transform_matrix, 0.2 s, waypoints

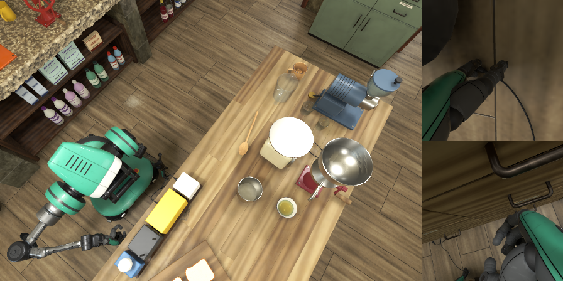R 443 -153 707, -18 78 -59, 70 -32 -64, 10, tips 17 29 106, 17 65 108, 7 44 74, -10 40 66, -21 39 59. L 266 333 75, 70 43 -57, 30 55 78, 38, tips 69 -88 87, 27 -143 98, 3 -140 113, -14 -121 116, -32 -102 103. Base. Camera 860 108 2203, -23 29 -93, 78 62 1
right matrix: 0.691 0.699 -0.184 0.443 0.533 -0.321 0.783 -0.153 0.488 -0.640 -0.594 0.707; gripper: 0.010; thumb: 0.017 0.029 0.106; index: 0.017 0.065 0.108; middle: 0.007 0.044 0.074; ring: -0.010 0.040 0.066; little: -0.021 0.039 0.059
left matrix: -0.653 0.296 0.697 0.266 0.713 0.550 0.434 0.333 -0.255 0.781 -0.570 0.075; gripper: 0.038; thumb: 0.069 -0.088 0.087; index: 0.027 -0.143 0.098; middle: 0.003 -0.140 0.113; ring: -0.014 -0.121 0.116; little: -0.032 -0.102 0.103
base: 0.000 0.000 0.000

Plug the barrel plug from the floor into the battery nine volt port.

right matrix: 0.690 0.700 -0.184 0.443 0.532 -0.319 0.785 -0.153 0.490 -0.639 -0.592 0.707
left matrix: -0.655 0.296 0.695 0.266 0.712 0.551 0.436 0.332 -0.254 0.780 -0.571 0.075; gripper: 0.039; thumb: 0.069 -0.087 0.087; middle: 0.004 -0.140 0.114; little: -0.032 -0.104 0.103
